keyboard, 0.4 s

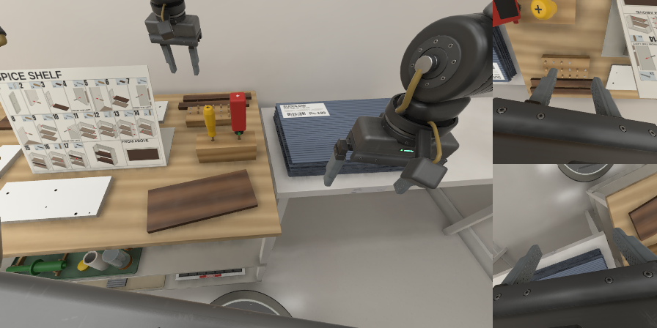R 204 298 199, 0 100 0, -99 0 13, 110. L -167 273 550, -1 99 11, -99 -3 12, 53. Base. Head 7 51. Camera 539, 0 78 63, 100 0 0

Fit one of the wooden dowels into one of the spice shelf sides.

L> a14 f54 w76 i7 q2 l1 x31
